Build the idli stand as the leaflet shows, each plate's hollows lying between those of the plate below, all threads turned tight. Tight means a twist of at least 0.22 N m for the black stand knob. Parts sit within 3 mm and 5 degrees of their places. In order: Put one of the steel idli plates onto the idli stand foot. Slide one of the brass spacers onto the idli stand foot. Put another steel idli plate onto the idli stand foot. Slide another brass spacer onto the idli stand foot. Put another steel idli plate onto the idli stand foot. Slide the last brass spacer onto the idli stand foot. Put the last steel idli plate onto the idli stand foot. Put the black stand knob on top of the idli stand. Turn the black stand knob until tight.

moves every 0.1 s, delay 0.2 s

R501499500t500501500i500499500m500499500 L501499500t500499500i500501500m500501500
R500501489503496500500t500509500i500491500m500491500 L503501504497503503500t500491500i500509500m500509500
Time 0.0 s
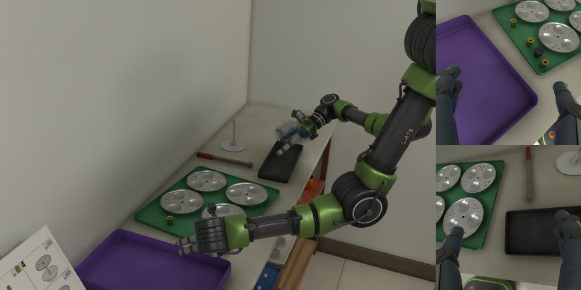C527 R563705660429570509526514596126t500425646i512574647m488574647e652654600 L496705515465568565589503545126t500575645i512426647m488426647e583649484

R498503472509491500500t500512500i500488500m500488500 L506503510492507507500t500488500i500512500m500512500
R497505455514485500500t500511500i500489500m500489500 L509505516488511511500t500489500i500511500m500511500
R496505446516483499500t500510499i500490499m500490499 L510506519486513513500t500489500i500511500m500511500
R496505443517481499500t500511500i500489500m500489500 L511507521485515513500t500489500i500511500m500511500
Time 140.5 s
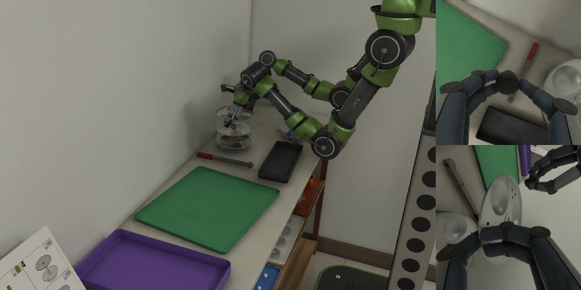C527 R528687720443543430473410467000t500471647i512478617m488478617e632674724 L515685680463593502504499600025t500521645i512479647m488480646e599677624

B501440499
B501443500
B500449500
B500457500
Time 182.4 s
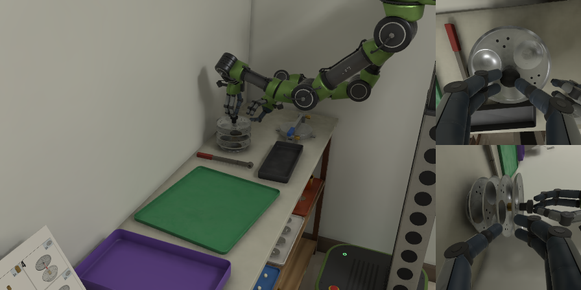C527 R539711747431526432481403482016t500483646i512516646m488516647e656679754 L518699727500600499546501589018t500518646i512482647m488482647e586658672

L500499501501425501500
L500500500501429501500
L501504501501448502500
L501508500501474502500
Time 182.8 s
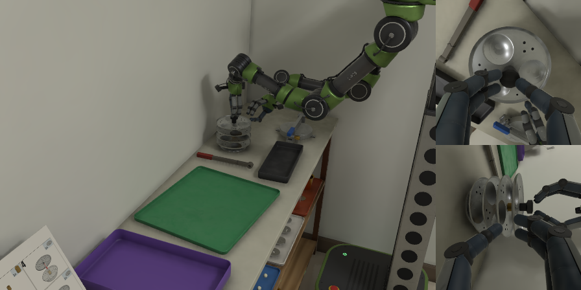C527 R539711747431526432481403482016t500483646i512516646m488516647e656678754 L518699727501600499468501595019t500519646i512482647m488482647e596666670

L502509500500511501500
L501506499500541500500
L501503499500561500500
L502503499500571500500
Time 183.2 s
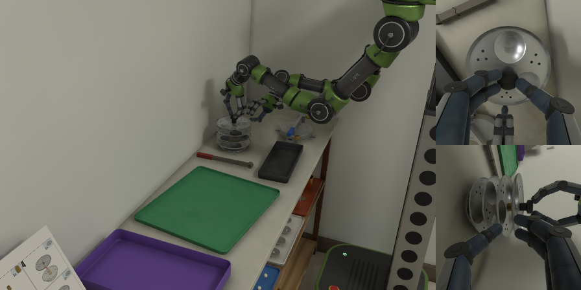C527 R539711747431526432482403482016t500483646i512516646m488516647e656678754 L518701728500600500434500575019t500519645i512482647m488482646e600669670

L502503500501575500500
L503503500501576499500t500499500
L503502499501577499500
L503501498501573499500
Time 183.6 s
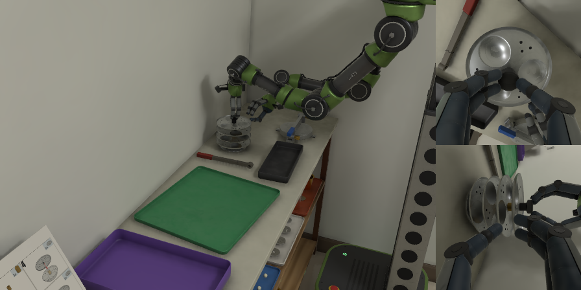C527 R539711747431526432482403482016t500483646i512516646m488516647e656678754 L518701728499600499496501600020t500520645i512482647m488482646e593664670

L504497498501554498500
L503492498500528498500t500498501
L503492498500491499500
L502493499500460500500t500498500
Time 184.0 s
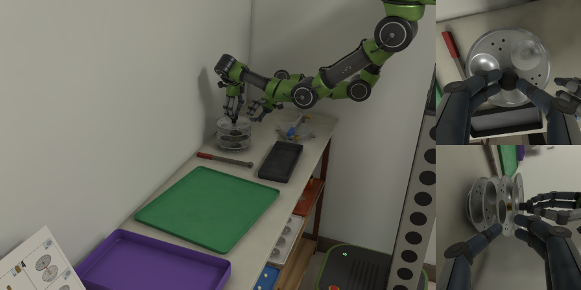C527 R539711747431526432482403482016t500483646i512516646m488516647e656678754 L518701728499600500567501574020t500520645i512482647m488482646e584655674

L502496499500439500500t500500499
L501497500501430500500
L501498501501427500500t500501500
L500499501501426500500
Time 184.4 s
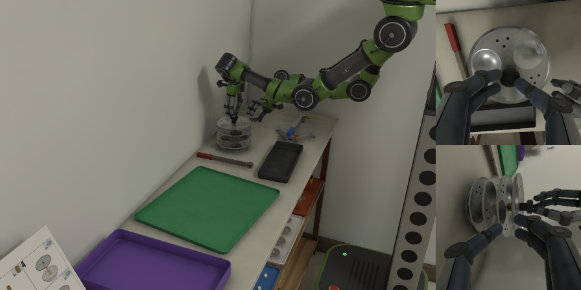C527 R539711747431526432481403482016t500483646i512516646m488516647e656679754 L519699727499600499546501589018t500518646i512482647m488482647e587658672

L500499501501426500500
L500500500501429501500
L501504501501448502500
L501508500501474502500
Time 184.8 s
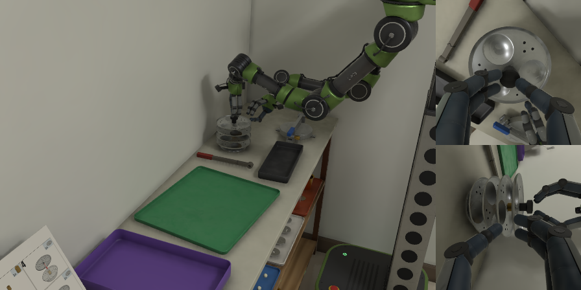C527 R539711747431526432481403482016t500483646i512516646m488516647e656678754 L518699727501600499458501591019t500519646i512482647m488482647e598667670

L501509500500510501500
L501506499500541500500
L502503499500561500500
L502503499500571500500
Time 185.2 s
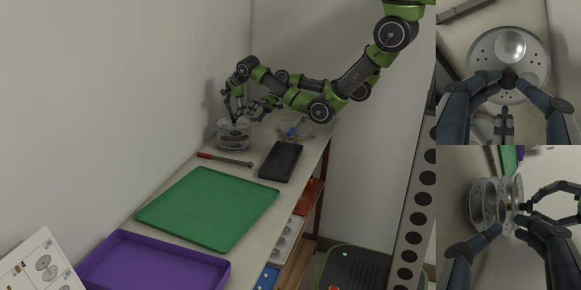C527 R539711747431526432482403482016t500483646i512516646m488516647e656678754 L518701728500600500434500575019t500519646i512482647m488482647e600669670

L502503499500575500500
L503503499501576499500
L503503499501577499500
L503501499501573498500
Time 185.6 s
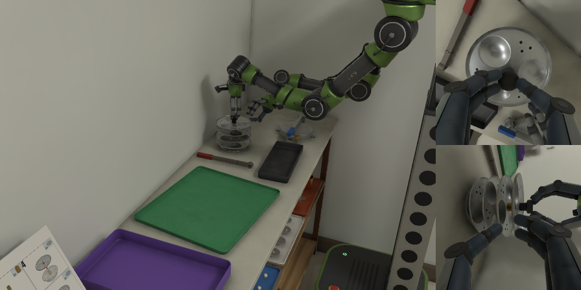C527 R539711747431526432482403482016t500483646i512516646m488516647e656678754 L518701728499600499496501600020t500519646i512482647m488482646e593664670

L504497498501554498500
L504492498500532498500
L503492498500514499500t500498500
hold
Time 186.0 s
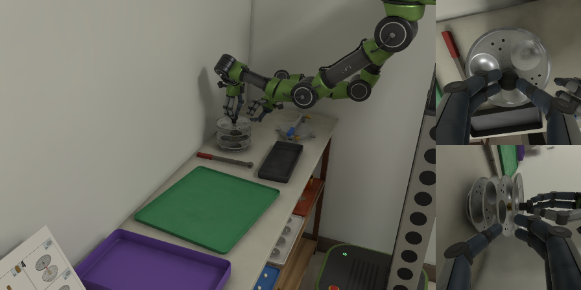C527 R539711747431526432482403482016t500483646i512516646m488516647e656678754 L518701728499600500567501574020t500520646i512482647m488482647e583654674

Lt500499500
Lt500501500
Lt500501500
hold
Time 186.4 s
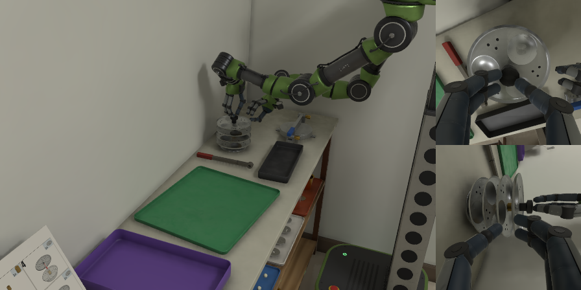C527 R539711747431526432482403482016t500483646i512516646m488516647e656679754 L519699727500600500575500566018t500518646i512482647m488482647e582653675

L501499499500496500500
L501499499500477500500
L501499499500455500500
L501499500500438500500
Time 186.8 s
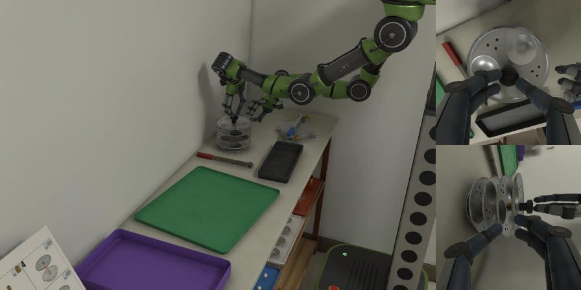C527 R539711747431526432481403482016t500483646i512516646m488516647e656679754 L519699727500600500575500566019t500519646i512482647m488482647e582653675

L501499500501430500500
L501499500501427500500
L501499500501425501500
L501499501501425501500
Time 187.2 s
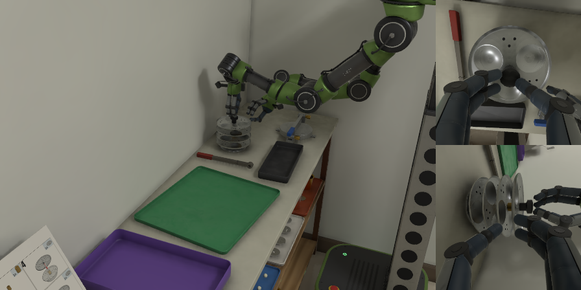C527 R539711747431526432482403482016t500483646i512516646m488516647e656679754 L518699727500600499528501596019t500519646i512482647m488482647e589660671

L500499501501429501500
L500504501501448502500
L500508500501474502500
L501509500500511501500
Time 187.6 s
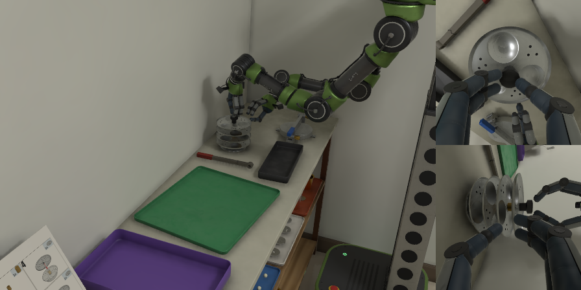C527 R539711747431526432482403482016t500483646i512516646m488516647e656678754 L519699727501600499450501586019t500519646i512482647m488482647e598668669

L501506499500541500500
L502503499500561500500
L502503499500571500500
L502503499500575500500
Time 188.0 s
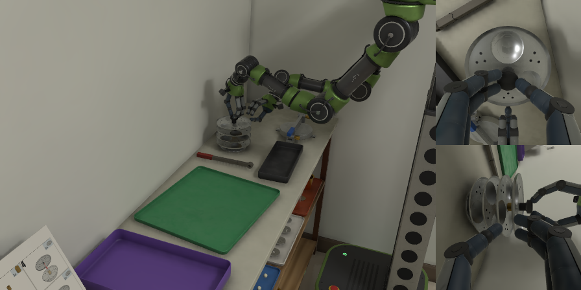C527 R539711747431526432482403482016t500483646i512516646m488516647e656678754 L518701728500600500443500582019t500519645i512482647m488482646e599668669

L503503500501576499500
L503502499501577499500t500499500
L503501498501573499500
L504497498501554498500
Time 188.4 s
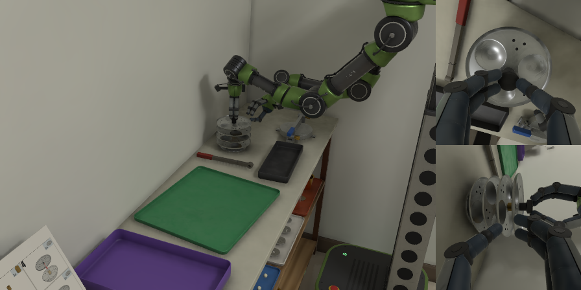C527 R539711747431526432482403482016t500483646i512516646m488516647e656678754 L518701728499600499517501599020t500520645i512482647m488482646e591662671

L503492498500528498500t500498500
L502492498500491499500
L501493499500460500500
L502496499500439500500
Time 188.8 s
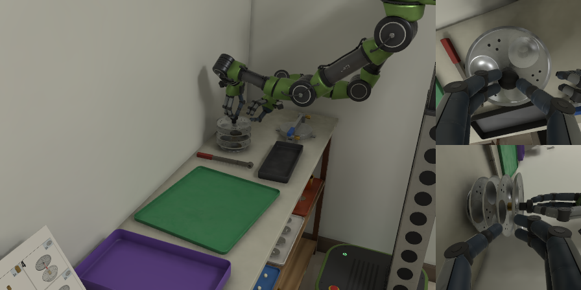C527 R539712747431526432481403482016t500483646i512516646m488516647e656679754 L519701728500600500572500569020t500519645i512482647m488482647e583654674

L502497500501430500500t500501500
L501498501501427500500
L501499501501426500500
L500499501501425500500
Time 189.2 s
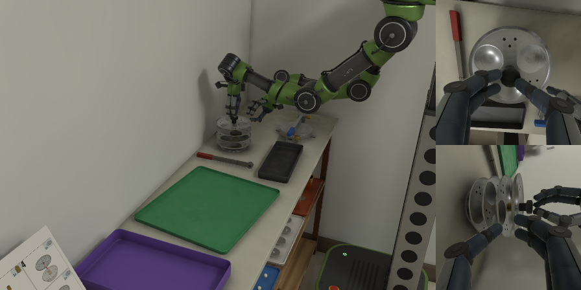C527 R539711747431526432482403482016t500483646i512516646m488516647e656679754 L518699727500600499518501598019t500518645i512482647m488482647e592663670

L500500500501429501500
L500504501501448502500
L501508500501474502500
L502509500500510501500
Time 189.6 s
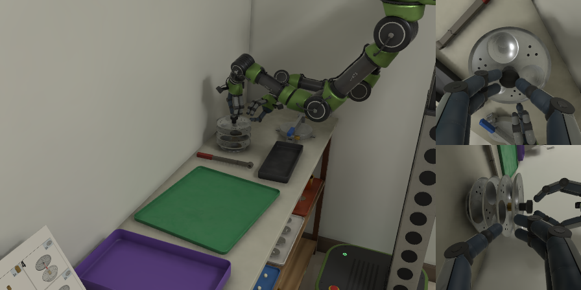C527 R539711747431526432481403482016t500483646i512516646m488516647e656678754 L518699727502600499450501586019t500519645i512482647m488482647e598667670

L502506499500541500500
L502503499500561500500
L502503499500571500500
L502503500501575500500
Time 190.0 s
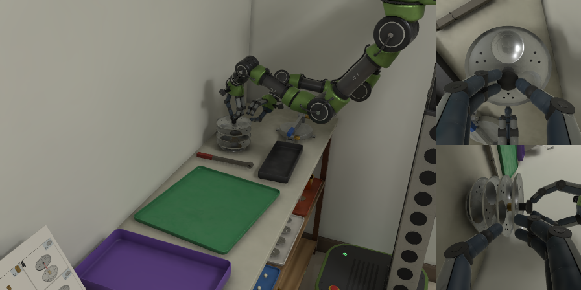C527 R539711747431526432482403482016t500483646i512516646m488516647e656678754 L518701728500600500443500582019t500519645i512482647m488482646e600668669

L502502500501576499500
L503502499501577499500t500499501
L503501499501573499500
L504497498501554499500t500498501
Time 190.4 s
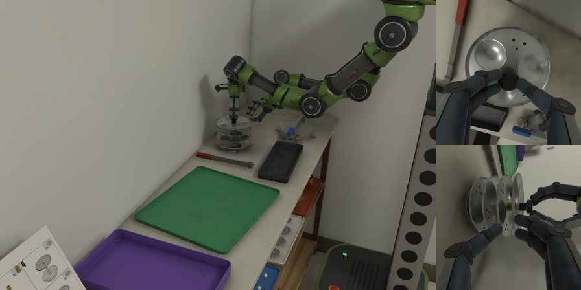C527 R539711747431526432482403482016t500483646i512516646m488516647e656678754 L518701728499600499517501599020t500520645i512482647m488482646e591662670

L503492498500528498500
L502492498500491499500t500498500
L501494499500460499500
L502496499500439500500t500500499
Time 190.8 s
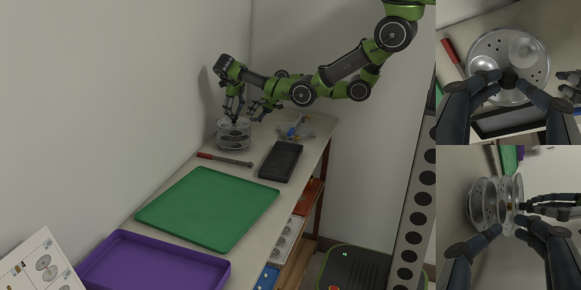C527 R539712747431526432481403482016t500483646i512516646m488516647e656679754 L519701728499600500572500570020t500519646i512482647m488482647e583654674

L502497500501430500500
L501498500501427500500
L501499501501426500500t500501500
L500499501501426500500
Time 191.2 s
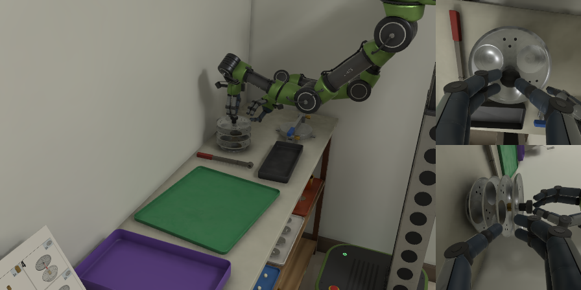C527 R539711747431526432482403482016t500483646i512516646m488516647e656679754 L518699727500600499528501596019t500518645i512482647m488482647e589661671

L500500500501429501500
L501504501501448502500
L501508500501474502500
L501509500500511501500
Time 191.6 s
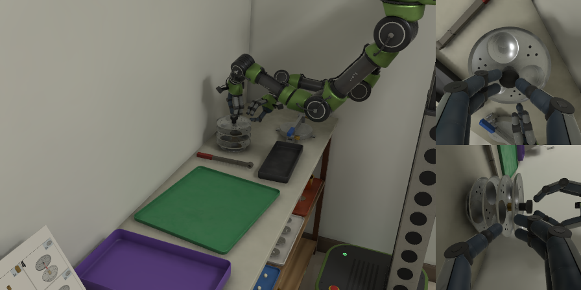C527 R539711747431526432481403482016t500483646i512516646m488516647e656678754 L518699727501600499450501586019t500519645i512482647m488482647e598667670

L501506499500541500500
L502503499500561500500
L502503500500571500500
L502503500500575500500
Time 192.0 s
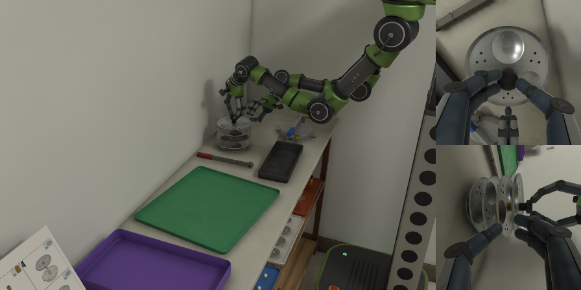C527 R539711747431526432482403482016t500483646i512516646m488516647e656678754 L518701727500600500443500582019t500519645i512482647m488482647e599668669

L503503500500576499500
L503502499501577499500
L504501498501573498500t500499501
L504497498501554498500m500501500
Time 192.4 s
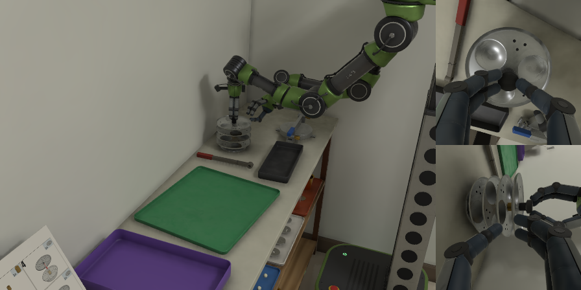C527 R539711747431526432482403482016t500483646i512516646m488516647e656678754 L518701728499600499517501599020t500519645i512482647m488482647e591662671

L504492498
L504492497500514499500
L503493498
hold
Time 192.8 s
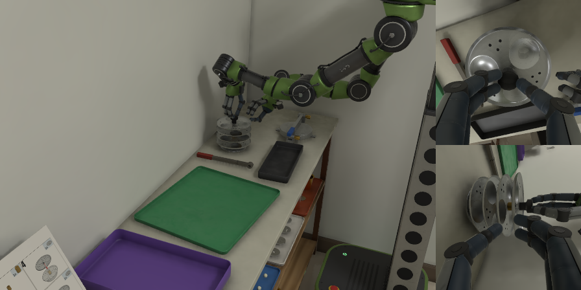C527 R539712747431526432481403482016t500483646i512516646m488516647e656679754 L519701728499600500572500569020t500520646i512482647m488482647e583653675

hold
Lt500500499
hold
R500499499 L501499500500497500500t500504500i500497500m500496500
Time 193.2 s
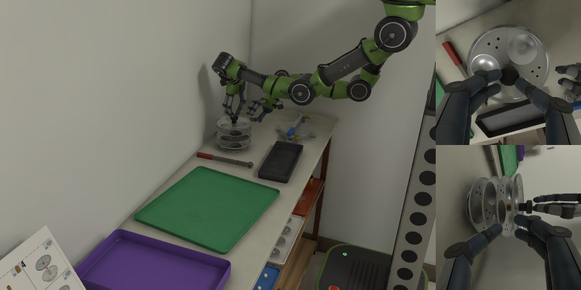C527 R539711747431526432481403482016t500483646i512516646m488516647e656679754 L519699727500600500575500566019t500518646i512482647m488483647e582653675

R496499494 L501499499500481500500t500510500i500490500m500490500
R491499488 L501499499500463500500
R487499484 L500499499500449500500
R485499482 L501499500501442500500
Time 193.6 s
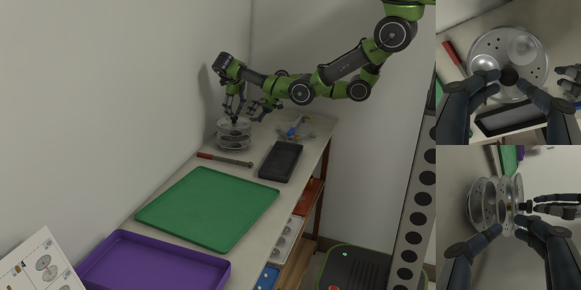C527 R538711747431526432481403482016t500483646i512516646m488516647e656678754 L519699728500600500572500569025t500522646i512479647m488479647e583653675

R484499481 L501499500501440500500t500501500
R485499482 L501499501501442500500
R489499487 L501499501501457501500
hold
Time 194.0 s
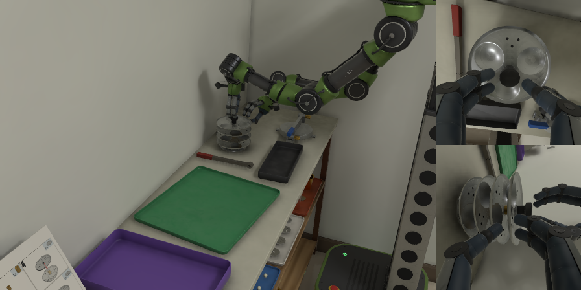C527 R533711742431526432481403482016t500483646i512516646m488516647e652677753 L518699727500600499522501598038t500528645i512473647m488473647e590661671

Rt500498500
Rt500497501
Rt500496501
Rt500495501
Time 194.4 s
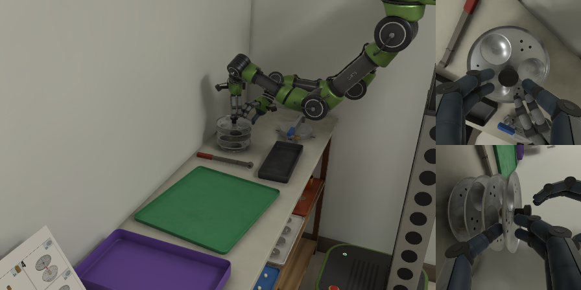C527 R530711739431526432481403482014t500485645i512516646m488516647e650676753 L519699728500600500485500599038t500528645i512472647m488473647e595665669

hold
Rt500495502
Rt500494502 L501500499
L501500498
hold
Rt500494502
hold
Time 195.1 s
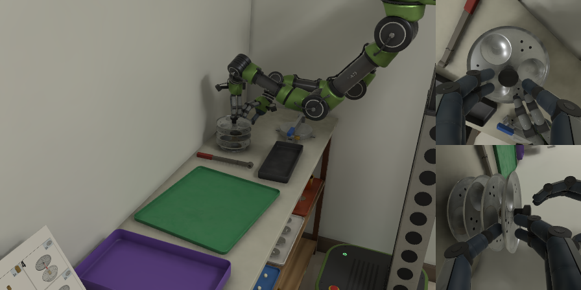C527 R530711739431526432481403482015t500484645i512516646m488516647e649676753 L519699728500600500484500599038t500528645i512472647m488473647e595666669

hold
Rt500503501i500495500m500495500 L500503500
Rt500504500 L500506500
Rt500505500i500495500m500495500 L501508499
Rt500505500i500495500m500495500 L501508499
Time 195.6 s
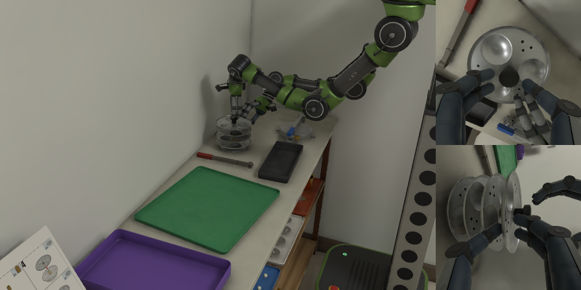C527 R530711739431526432481404482012t500485646i512514647m488514647e649676753 L519700727500600500484500599038t500528645i512472647m488473647e595666669

Rt500502500i500495500m500495500 L502508499
Rt500499500i500495500m500495500 L501508499
Ri500495500m500495500
Rt500504499i500498499m500498499
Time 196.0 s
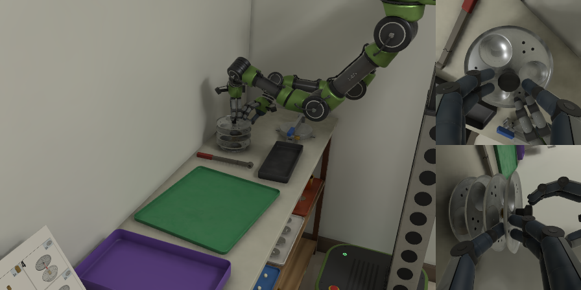C527 R530711739431526432481404482002t500490646i512508647m488508647e650676753 L518703727500600500484500599038t500528645i512472647m488473647e595666669

Rt500509497i500497498m500497498
Rt500512496i500495497m500495497
Rt500510496
Ri500494497m500493497
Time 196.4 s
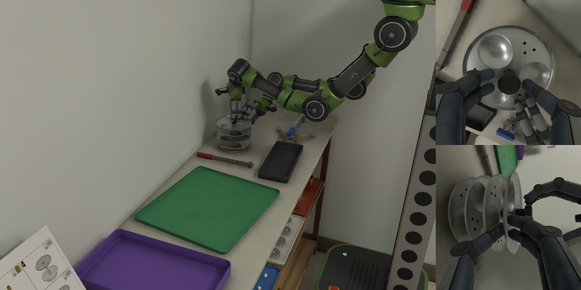C527 R530711739431526432481403482000t500490645i512507646m488507646e650676753 L518704727500600500484500599038t500528645i512472647m488473647e596666669

Rt500509496
hold
hold
R501498499
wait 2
Lt500495500i500505500m500505500
hold
Lt500495500i500505500m500505500
Lt500499500i500506500m500505500
Lt500501500i500505500m500505500
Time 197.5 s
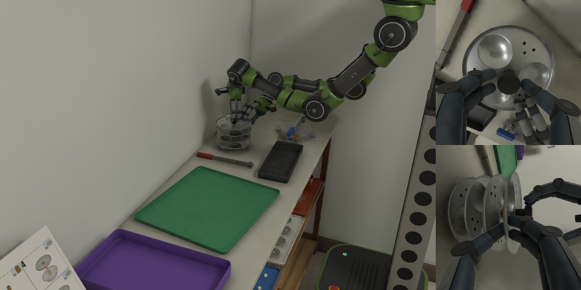C527 R530711739431526432481403482000t500491645i512506646m488506646e650676753 L518704727500600500484500599032t500525645i512476647m488476647e596666669

Lt500501500i500505500m500505500
Li500506500m500500499
Li500506500m500499500
Lt500494499i500504499m500505499
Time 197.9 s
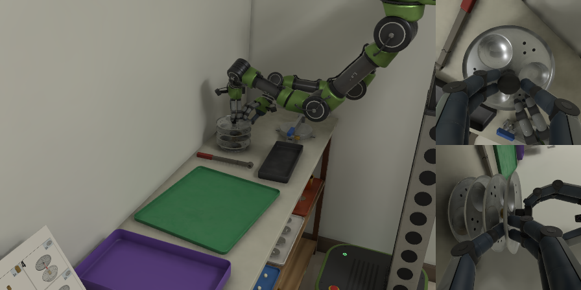C527 R530711739431526432481403482000t500491645i512506646m488506646e650676753 L518704727500600500484500599027t500526646i512482647m488480647e596666669

Lt500483494i500511495m500513496
Lt500481493i500513494m500515495
Lt500480492i500515493m500516494
L502501500t500480492i500516493m500517494
L502503500
L502505500500510500500t500480492i500517493
L502505499500528500500t500478491i500518493m500519493
L502504499500545499500t500475489i500520491m500521491
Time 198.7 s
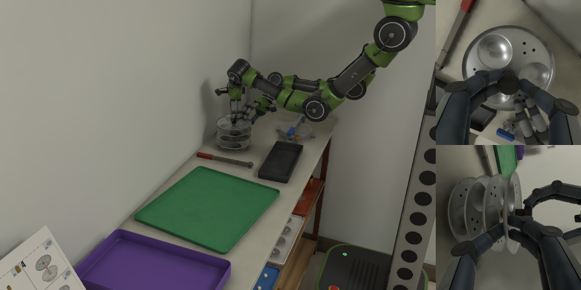C527 R530711739431526432481403482000t500491645i512506646m488506646e650676753 L518704727499600500485500599023t500522645i512484646m488482646e596666669

L502504499500556499500t500473487i500522490m500523490
L503504499500560499500t500472487i500523490
L503504499500562499500
L503504498501552499500
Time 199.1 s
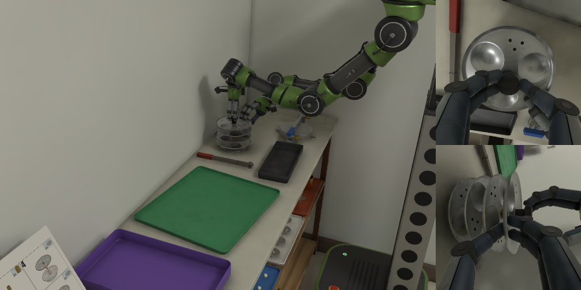C527 R530711739431526432482403482000t500491645i512506646m488506646e650676753 L518704727499600499530501596022t500522644i512484646m488482646e590662670

L504504498501535499500
hold
Rt500511495i500496498m500495497
hold
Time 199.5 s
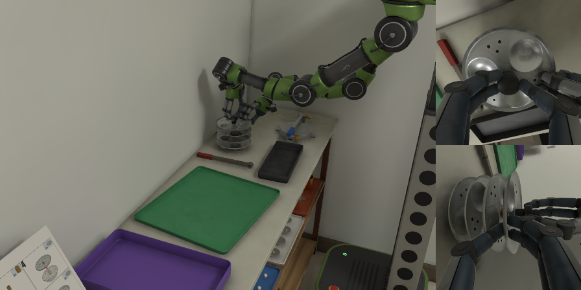C527 R530711739431526432481403482000t500491645i512506646m488506646e650676753 L518704728499600501574500568022t500522644i512484646m488482646e583653675

L503504498
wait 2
L503501498t500486495i500512496m500512496
L503498498500497499500t500499500i500501500m500501500
L502498498500482499500t500501500i500499500m500499500
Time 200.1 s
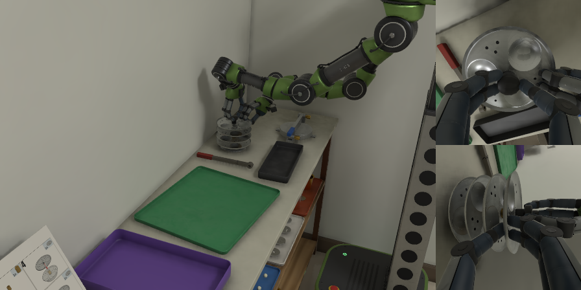C527 R530711739431526432481403482000t500491645i512506646m488506646e650676753 L518704728499600501575500566022t500522644i512484646m488482646e582653675

L502498499500464499500t500502500i500498500m500497500
L502499499500449500500t500503500i500497500m500497500
L502499499500442500500t500505500i500491500m500494500
L502499499500439500500t500505500i500490499m500494500
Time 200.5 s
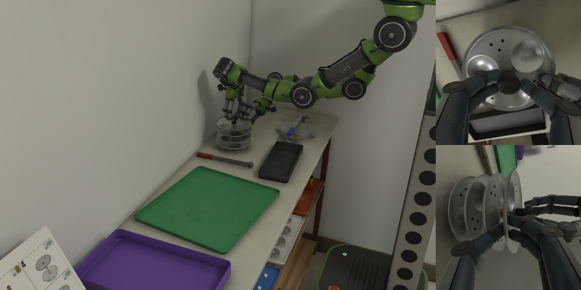C527 R530711739431526432481403482000t500491645i512506646m488506646e650676753 L518704727500600500559500581028t500525645i512481646m488479646e584655673

L502498500501442500500t500503501i500493500
L501498501501457501500t500499500i500497500
Lt500499501
hold
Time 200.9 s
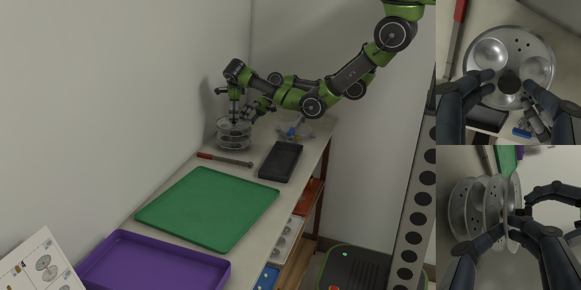C527 R530711739431526432481403482000t500491645i512506646m488506645e650676753 L518704727501600499498501600040t500530645i512473646m488474646e593664670

hold
hold
hold
Lt500495500i500504501m500503501
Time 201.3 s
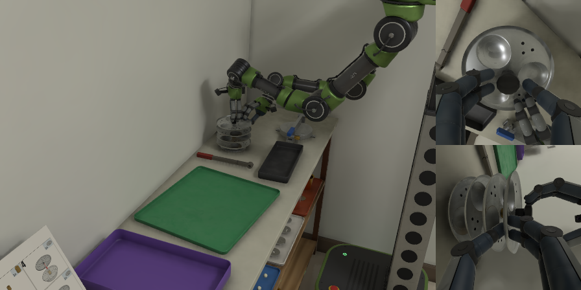C527 R530711739431526432481403482000t500491645i512506646m488506645e650676753 L518704727500600500484500599039t500529646i512472646m488473646e596666669

Lm500504501
Lt500494500i500505500m500504500
Lt500494500i500506500m500506500
Lt500494500i500506500m500506500
Lt500500499i500506500m500505500
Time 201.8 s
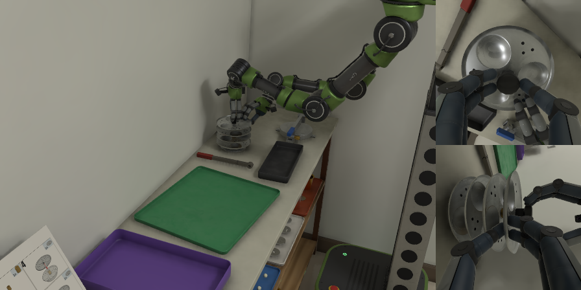C527 R530711739431526432481403482000t500491645i512506646m488506646e650676753 L518704727500600500484500599030t500524646i512476647m488477647e596666669

Lt500501499i500506499m500500499
Lt500491497i500505498m500506498
Lt500478492i500512495m500514495
Rt500511495i500496499m500495499 Lt500470487i500519492m500521492
L502500499t500476490i500516494m500517494
L502502499m500518494
